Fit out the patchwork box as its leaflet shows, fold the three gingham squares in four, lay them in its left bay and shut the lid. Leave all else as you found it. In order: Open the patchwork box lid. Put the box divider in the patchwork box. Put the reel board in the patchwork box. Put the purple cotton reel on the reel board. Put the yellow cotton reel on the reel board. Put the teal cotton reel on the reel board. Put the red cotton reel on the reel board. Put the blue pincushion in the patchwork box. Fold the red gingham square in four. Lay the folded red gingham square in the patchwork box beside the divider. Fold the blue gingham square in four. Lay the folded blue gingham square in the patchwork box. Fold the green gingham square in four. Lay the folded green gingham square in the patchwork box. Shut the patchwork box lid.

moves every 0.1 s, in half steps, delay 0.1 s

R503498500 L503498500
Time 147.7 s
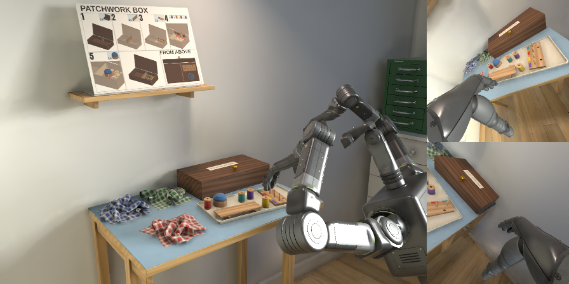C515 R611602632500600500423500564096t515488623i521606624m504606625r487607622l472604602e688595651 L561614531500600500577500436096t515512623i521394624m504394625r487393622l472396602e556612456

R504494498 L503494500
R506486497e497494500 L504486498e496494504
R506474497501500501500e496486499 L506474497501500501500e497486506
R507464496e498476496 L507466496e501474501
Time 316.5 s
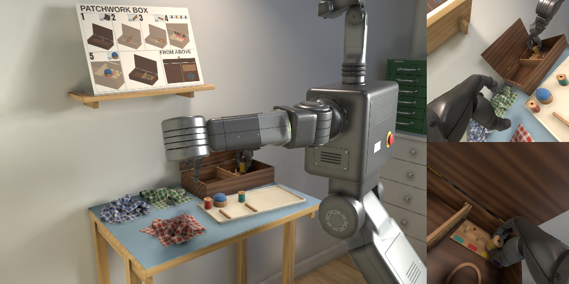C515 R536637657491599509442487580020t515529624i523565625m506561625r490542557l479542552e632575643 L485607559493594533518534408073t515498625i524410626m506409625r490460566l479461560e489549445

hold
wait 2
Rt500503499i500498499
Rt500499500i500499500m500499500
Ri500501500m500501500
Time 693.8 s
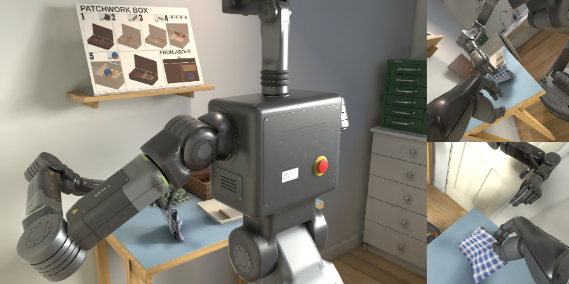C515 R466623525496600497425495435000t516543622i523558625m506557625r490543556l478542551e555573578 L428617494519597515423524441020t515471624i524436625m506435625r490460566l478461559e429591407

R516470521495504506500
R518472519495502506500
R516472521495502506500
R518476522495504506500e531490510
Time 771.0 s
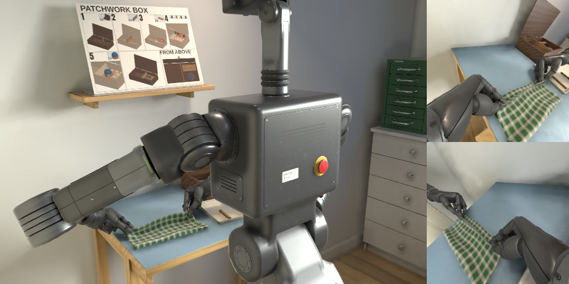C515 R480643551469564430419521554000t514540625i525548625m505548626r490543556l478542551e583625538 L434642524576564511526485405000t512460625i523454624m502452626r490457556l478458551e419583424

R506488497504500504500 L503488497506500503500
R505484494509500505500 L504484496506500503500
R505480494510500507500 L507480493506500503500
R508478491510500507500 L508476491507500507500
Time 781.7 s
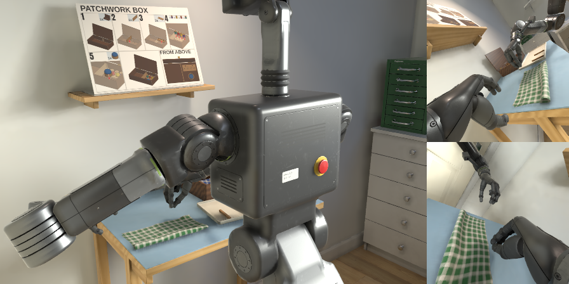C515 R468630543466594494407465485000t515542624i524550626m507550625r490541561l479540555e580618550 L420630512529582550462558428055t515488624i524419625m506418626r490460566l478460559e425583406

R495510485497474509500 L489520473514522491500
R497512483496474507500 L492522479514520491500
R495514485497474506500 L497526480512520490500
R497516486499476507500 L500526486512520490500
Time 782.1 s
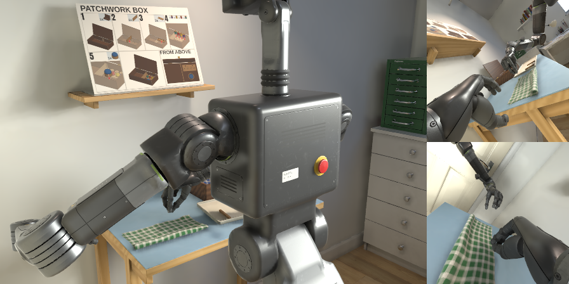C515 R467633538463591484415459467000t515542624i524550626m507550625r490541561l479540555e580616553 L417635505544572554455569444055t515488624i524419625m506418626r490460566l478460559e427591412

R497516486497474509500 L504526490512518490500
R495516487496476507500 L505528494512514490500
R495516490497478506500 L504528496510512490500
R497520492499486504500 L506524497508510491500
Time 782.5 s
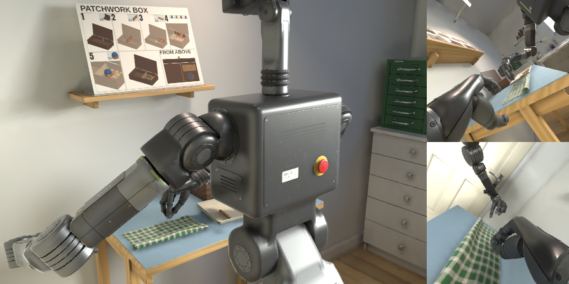C515 R466636535462589476424455454000t515542624i524550626m507550625r490541561l479540555e576615554 L418640503555564554455577455055t515488624i524419625m506418626r490460566l478460559e428598422

R498522493 L504518498505506494500
R500520494 L504512498504504496500
R501516496 L504506498
R500512497 L503500500501502499500
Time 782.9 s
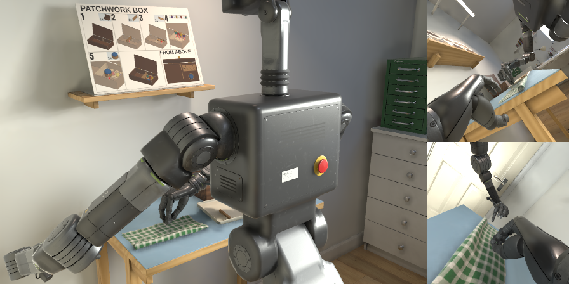C515 R464641533462588472429453448000t515542624i524550626m507550625r490541561l479540555e575616552 L419645502562557555457582463055t515488624i524419625m506418626r490460566l478460559e429602430

R500508497
R501504499
R503504500 L503498500
R503506500
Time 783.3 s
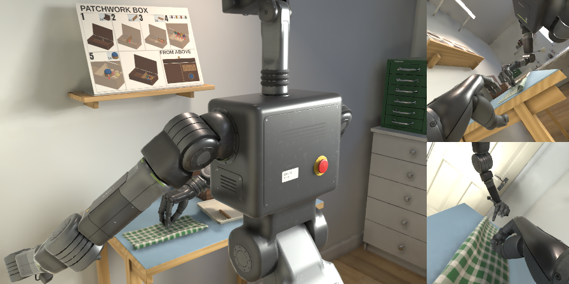C515 R464643533462588472429453448000t515542624i524550626m507550625r490541561l479540555e574617551 L419645502563556554458583464055t515488624i524419625m506418626r490460566l478460559e429602432

R501508501
R501508501
R503506500
R503506500
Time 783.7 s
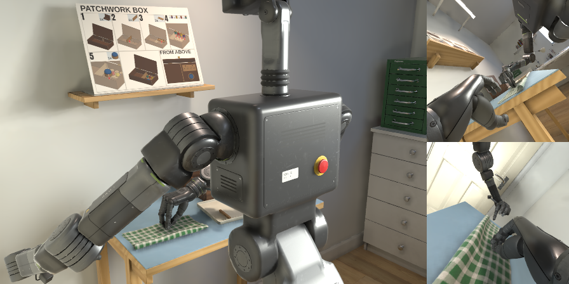C515 R464645533462588472428453448000t515542624i524550626m507550625r490541561l479540555e574617551 L419645502563556554457583464055t515488624i524419625m506418626r490460566l478460559e429602432

Ri499498499
R499504499t501510497i498495498m499495498
R496504496t502516494i498492497m499492496r500500499l500500499
R491502492t502516494r500500497l500501498
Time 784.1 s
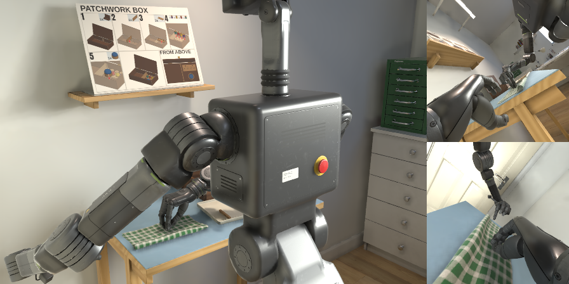C515 R464646533462588472429453449000t515542624i524550626m507550625r490541561l479540555e574617550 L419645502563556554457583464055t515488624i524419625m506418626r490460566l478460559e429602431

R488500489t502515494
R485500489m499492496r500501497l500501498
R485500489l500501498
R485500489t501515494r499501498
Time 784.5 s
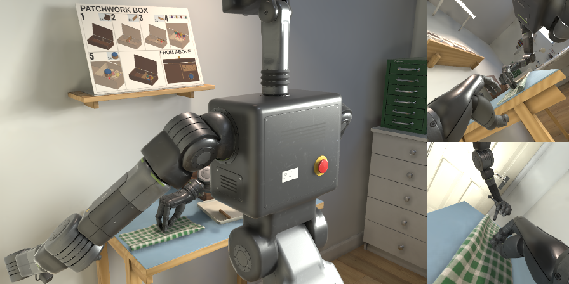C515 R461646531462588472429453448000t515545624i525550626m506550625r490542558l478541553e572617549 L419645502563556554457583464055t515488624i524419625m506418626r490460566l478460559e429602432

R484500488
R484500488
R484500488r500501499
R485500489i497492497
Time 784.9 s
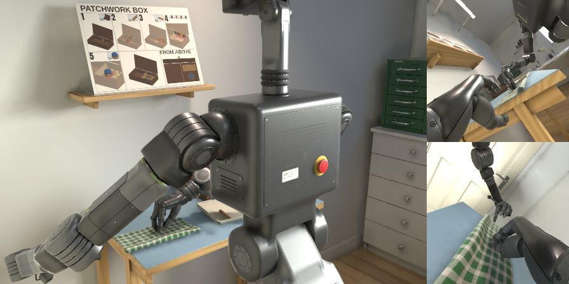C515 R458646528462588472428453449000t515545624i525550626m506550625r490542556l478542551e568618548 L419645502563556554457583464055t515488624i524419625m506418626r490460566l478460559e429602431

R488500489
R493500493i497491496
hold
hold
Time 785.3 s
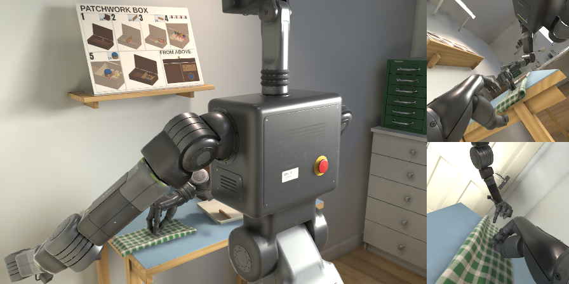C515 R455646526462588472428453449000t515545624i524550626m506550625r490543556l478542551e566618547 L419645502563556554457583464055t515488624i524419625m506418626r490460566l478460559e429602431

hold
R499500499
R497500497
hold
hold
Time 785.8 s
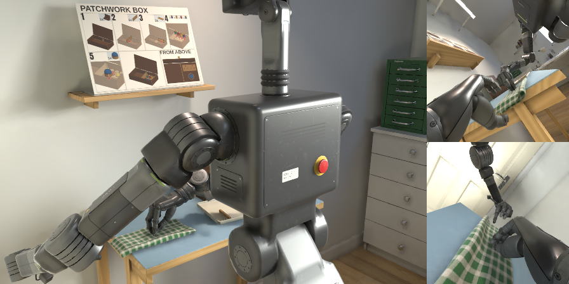C515 R455646526462588472428453449000t515545624i525549625m506550625r490543556l478542551e565618547 L419645502563556554457583464055t515488624i524419625m506418626r490460566l478460559e429602431

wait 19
L504500501
L507504504
L512510508
L515514511
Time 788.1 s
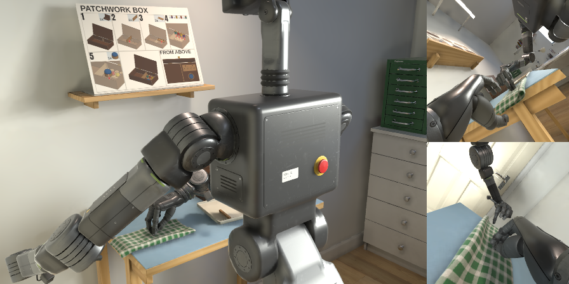C515 R454646526462588472428453449000t515545624i525549625m506550625r490543556l478542551e565618547 L420646503563556554457583464055t515488624i524419625m506418626r490460566l478460559e430602432

L519514512
L520512513
L522510515
L522508515
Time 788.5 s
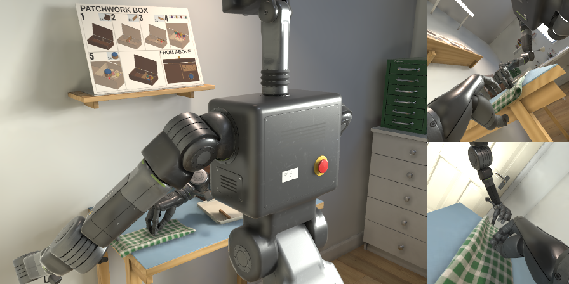C515 R454646526462588472428453449000t515545624i525549625m506550625r490543556l478542551e565618547 L423649506563556554458583464055t515488624i524419625m506418626r490460566l478460559e431604433

L525506515
L525504515
L525502515
L523500516
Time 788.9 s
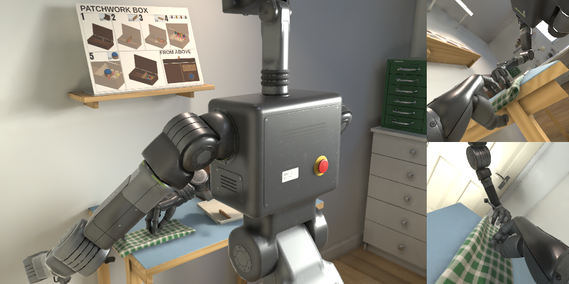C515 R454646526462588472428453449000t515545624i525549625m506550625r490543556l478542551e565618547 L428651509563556554457583464055t515488624i524419625m506418626r490460566l478460559e432606433

L523498516
L522496515
L516498509
L510498507
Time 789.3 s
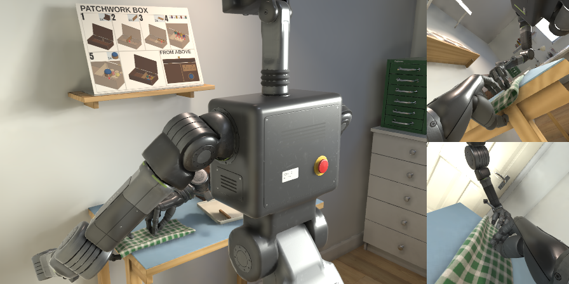C515 R454646526462588472428453449000t515545624i525549625m506550625r490543556l478542551e565618547 L432651512563556554457583464055t515488624i524419625m506418626r490460566l478460559e434607432

hold
L503498503
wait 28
L503496500t500498500i500501500m500502500
L503494500t500496500i500503500m500503500
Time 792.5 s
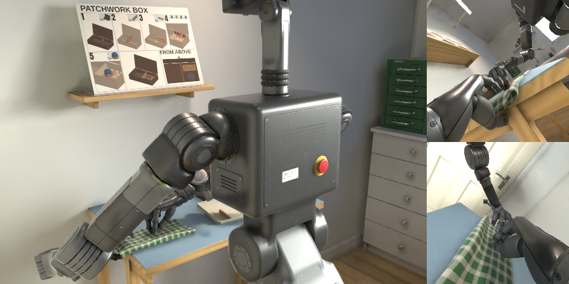C515 R454646526462588472428453449000t515545624i525549625m506550625r490543556l478542551e565618547 L433651513563556554457583464055t515488624i524419625m506418626r490460566l478460559e434607432

L503490500t501495500i500502500m500502499
L501486501t501490500i499504500m500504499r500500498l500500499
L500484500t500498500i500501500m500501500r500500499l500501500
L499482499t501492500i500503500m500503500r500500498l501500499
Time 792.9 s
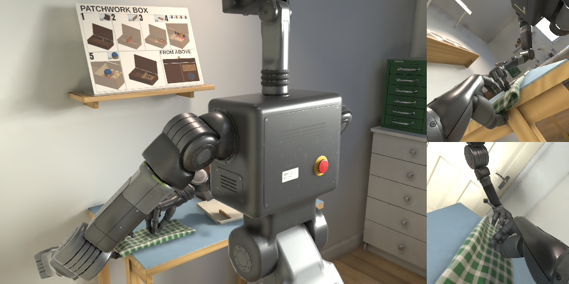C515 R454646526462588472428453449000t515545624i525549625m506550625r490543556l478542551e565618547 L433650513563556554457583464050t515486624i524421625m506421625r490460566l478460559e434607430

L499484499t501492499i500503500m500503500r500499498l501500498
L497486497t501492499r500500497
L498486496t500493499i500504499m500504499r500500497l500500498
L498486496t500494500r500499498l500499498
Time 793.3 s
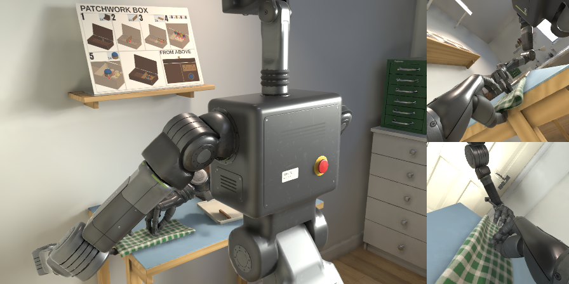C515 R454646526462588472429453448000t515545623i525549625m506550625r490543556l478542551e565618547 L432647512563556554457583464041t516481624i523425625m506425625r490459563l479461557e433605429

Rm499491496 L499486499i500503500m500503500
L500486500t499504501i500499501m500499501r500501503l500501503
L501488499t499506501
Rm500492495 L503492500t499506500i500498500
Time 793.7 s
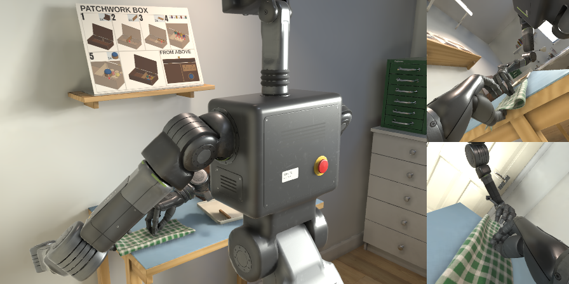C515 R454646526462588472428453449000t515545623i525550625m506550626r490543556l478542551e565618547 L431644512563556554457583464034t515477624i524428625m506427625r490459562l479460556e432604427

Lt500502500r500500502l500500502
hold
Lt500499500
hold
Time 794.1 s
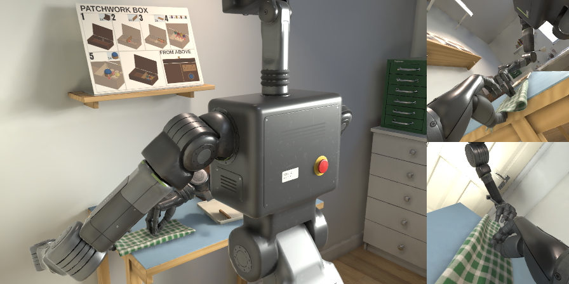C515 R454646526462588472428453449000t516545623i525550625m507550625r490543556l478542551e565618547 L432643511563556554457583464041t515482625i524426625m506426625r490460566l478461560e432604427

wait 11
Lt500499500
L501498499t500497500i500501500m500501500
L501500499t501492499i500503500m500503500r500499499l500500498
Lt500496500i500505500m500505500r499500500l501500500
L500502500i500501500m500501500
L499502499t500494499i500503499m500503499r500500499l500500499
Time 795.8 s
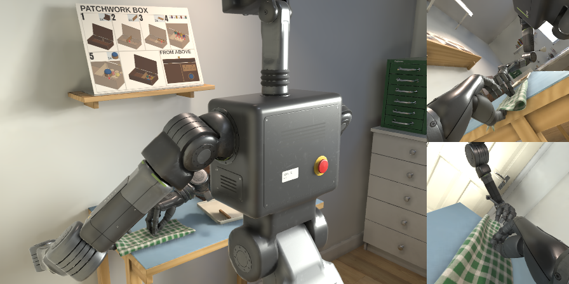C515 R454646526462588472428453449000t516545624i525550625m507550625r490543556l478542551e565618547 L431644511563556554457583464031t515476624i524429625m506430625r490460565l479461559e432604427

L499504499t500497500i500504500m500504500r500500501l500499500
L500504497t500496500l500500501
L500504497t500498501i500505501m500504501r500500501l500500501
L498504496t500497500i500504500m500504500
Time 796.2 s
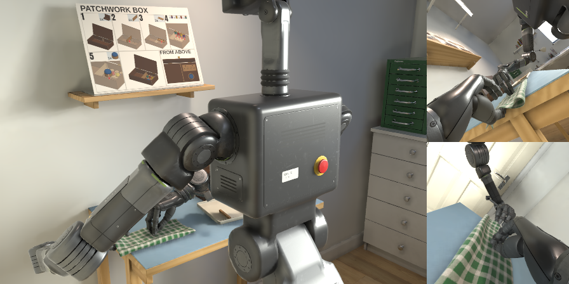C515 R454646526462588472428453449000t516545623i525550625m507550625r490543556l478542551e565618547 L431645511563556554457583464024t515472624i524433625m506433625r490460566l479461560e432604427

L497504497t500496500i500505500m500505500
L497504497t500496500i500506500m500505500
L499504499t500496500m500505500
L499504499t500496500i500505500m500505500
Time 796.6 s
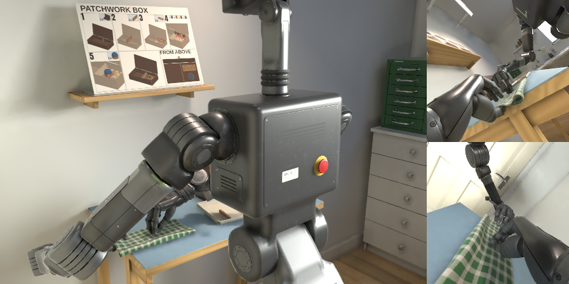C515 R454646526462588472428453449000t516545623i525550625m507550625r490543556l478542551e565618547 L430646510563556554458583464014t515468624i524439626m506439625r490460566l478461560e432605428

L499504499t500496500i500506500m500505500
Lt500496500i500506500m500505500
Lt499496500i500506500m500505500
Lt499495500i500506499m500505500
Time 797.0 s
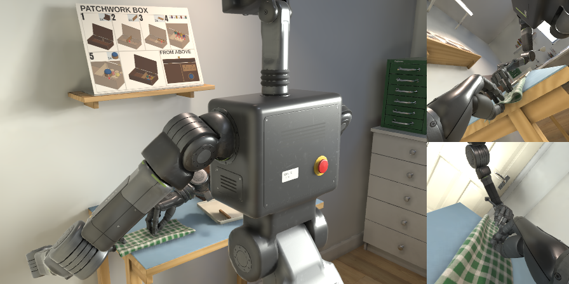C515 R454646526462588472428453449000t516545623i525550625m507550625r490543556l478542551e565618547 L430647510563556554457583464003t516463624i524446626m506445625r490460566l478461560e432605429

Lt500495500i500506499m500505500
L501494499499500501500t500494500i500506499m500506500
L503492500497500503500t500493499i499504499m500505499
L503486500495500506500t501488496i498505498m499506496r500500499l501500499
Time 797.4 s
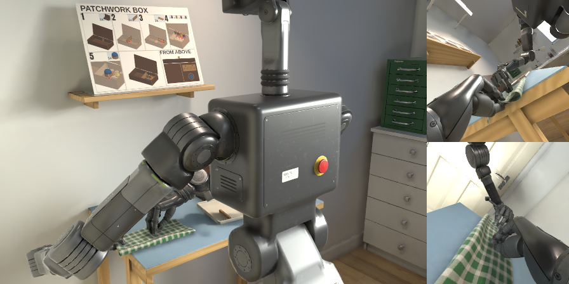C515 R454646526462588472428453449000t516545623i525550625m507550625r490543556l478542551e565618547 L430647510562557554457582463000t515463626i525450626m507448628r490460566l478461560e432605429

L504480501495500509500t502481493i497508497m499510494r500500497l501500497
L504476504492500512500t502477491i496511496m499512493
L507472504491500513500r500500497l501500497
L509470505491500513500r500500497l501500497
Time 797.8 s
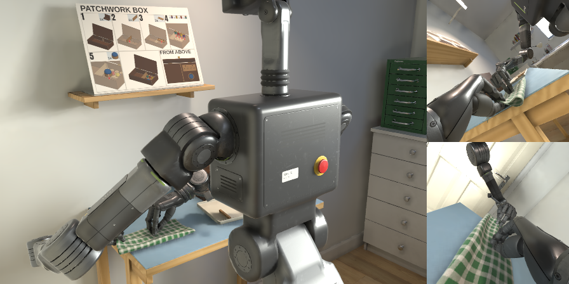C515 R454646526462588472429453449000t516545624i525550625m507550625r490543556l478542551e565618547 L430643510558563551452577459000t515461625i524451625m508449626r490460564l479461557e430602424

L509470505491500513500r500500497
L510470507489500515500r500500497l500500498
L513472507491500516500r500500497l500500498
L514472508491500516500l500500498
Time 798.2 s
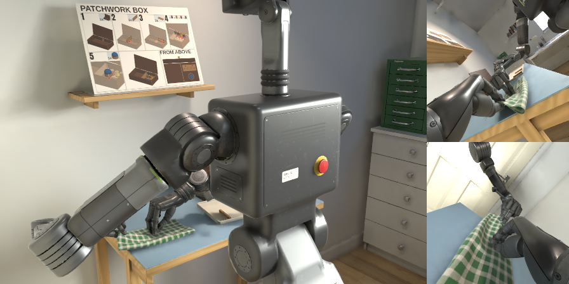C515 R454646526462588472429453449000t516545623i525550625m507550625r490543556l478542551e565618547 L431638511553571546445570454000t515461625i524451625m509449626r490460560l479461555e427596419

L514472508491500513500r500499498l500499498
L513474509491500513500
L515476511491500513500r500499499
L519476512491500513500r500499499l500499499
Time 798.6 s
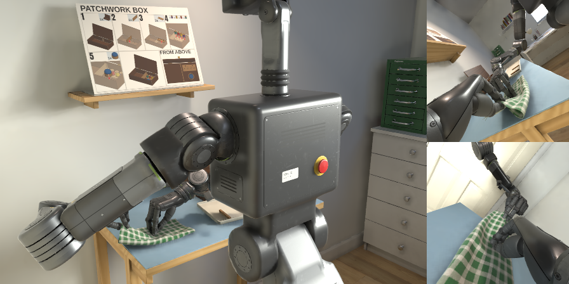C515 R454646526462588472429453449000t516545623i525550625m507550625r490543556l478542551e565618547 L434633513544581540437559449000t515461625i524451625m509449626r490460558l479460552e425591416

L519478512491498516500
L520478513491500516500r499499499l500499499
L519480512491500513500r499499499
L519482512492500512500
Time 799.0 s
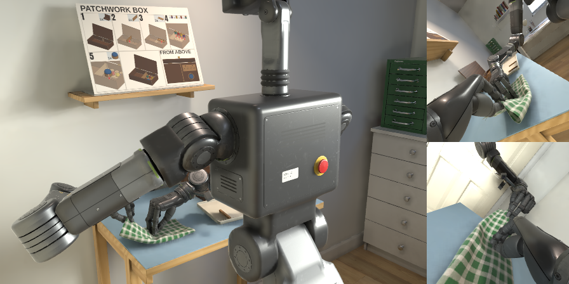C515 R454646526462588472429453448000t516545623i525550625m507550625r490543556l478542551e565618547 L437629515535588534432548445000t515461625i524451625m509449626r490459557l478459551e422586416

L516486509493500510500r500498499
L513490507496500507500
L509492503
L504496501499500501500
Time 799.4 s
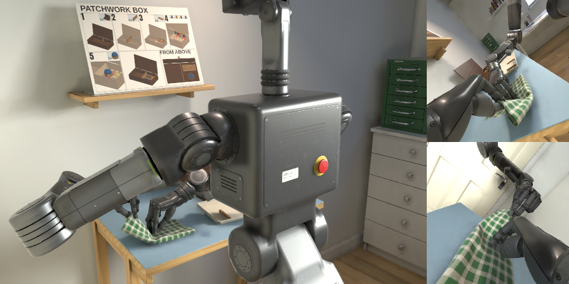C515 R454646526462588472429453449000t516545623i525550625m507550625r490543556l478542551e565618547 L440627517529591530429541443000t515461625i524451625m509449626r490457556l478459551e421583417

hold
hold
hold
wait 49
R503496500 L504496501499500501500
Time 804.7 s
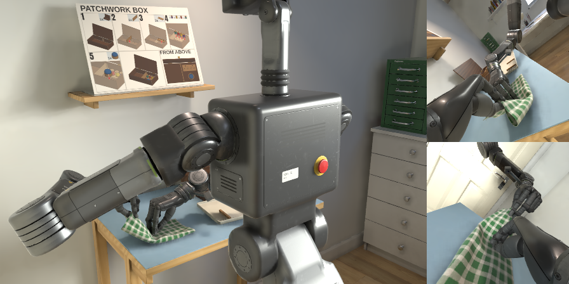C515 R454646526462588472429453448000t516545623i525550625m507550625r490543556l478542551e565618547 L440627517529591530429541443000t515461625i524451625m509449626r490457556l478459551e421583417

R504492501 L506496503497500503500
R509484505 L507494504499500504500
R513474509t501515494 L507494504499500504500
R519470512501500499500 L509494503497500503500
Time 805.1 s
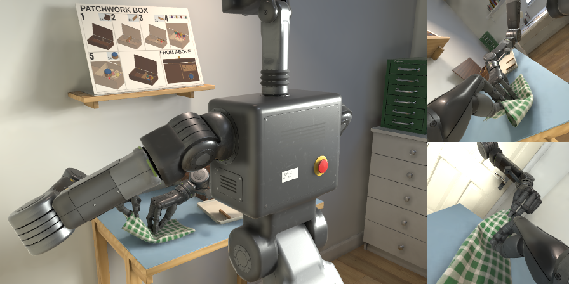C515 R456644526462588472428453449000t516545624i525550625m507550625r490543556l478542551e566617548 L441626517527592529428539442000t515461625i524451625m509449626r490457556l478459551e420583417

R523470516 L509494503497500503500
R530470523501500499500t500506498i498497499m499497498l500500499 L507496504497500503500
R535470530503500497500t500500499i499500500m499500500r500500501l501500500 L506496503499500504500
R538472536501498496500t500499499m499500500r500499503l501498503 L506496503499500504500
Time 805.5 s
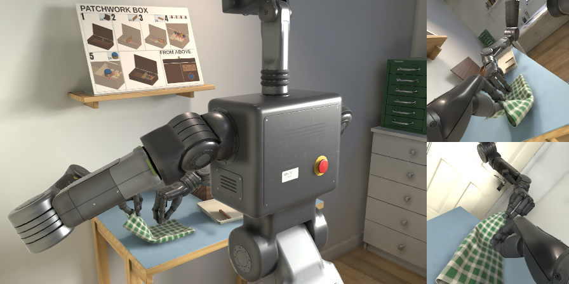C515 R461638530463589474428455448000t516544624i525551626m507550625r490543556l478542551e570616551 L442626518525593527427536442000t515461625i524451625m509449626r490457556l478459551e420582418

R539476537501498496500t500501499r500498505l501498504 L506496503497500503500
R542478540504500496500t500503499i499498499m499499499 L510494504497500503500
R542478540504500496500 L511494505496500504500
R541478538503500494500 L513492507496500507500
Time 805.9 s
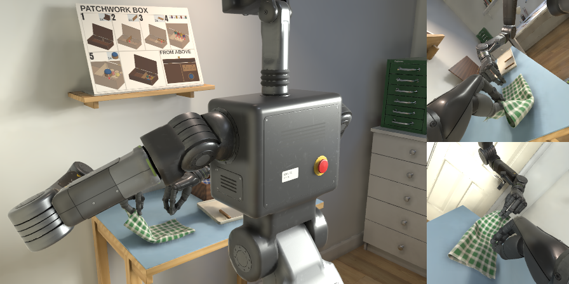C515 R468634538466591475427458447000t515543624i524551626m506550625r490541560l479540554e576613557 L443625518523594526427534441000t515461625i524451625m509449626r490457556l478459551e419582419

R541478535504500493500 L516492509495500509500
R539478537504500493500 L520492511493500510500
R539480537504500493500 L523492513492500512500
R542480537505500491500 L526494513491500513500
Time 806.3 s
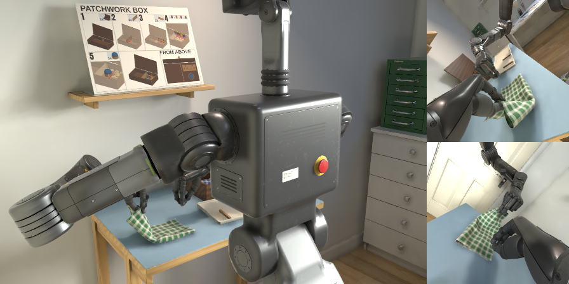C515 R477629547470593478425463446000t515543623i524551626m505550625r490541561l479540555e582609561 L446624520516596521425526440000t515461625i524451625m509449626r490457556l478459551e418581421

R541480535507500493500 L523494513492500512500
R539480537505500494500 L524496512492500512500
R541482535504500493500 L524496512492500512500
R541480535505500491500 L524498512491500513500
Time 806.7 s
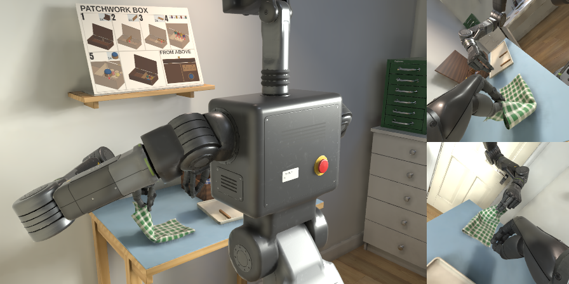C515 R486626555475595482423469444000t515543623i524551626m505550625r490541561l479540555e588604565 L450624523508599514423515439000t515460625i524451625m509449626r490457556l478459551e417581426

R541480535505498491500t501502499 L523500513491500513500
R541482535505500494500t501497500i500502500m501503500r500500501l500500501 L523502513492500512500
R544484535504500496500t500488501i500509501m501512501r500500502l501499502 L523502513493500513500
R544482535t500482501i502516501m501517501l500499504 L524502512492500514500
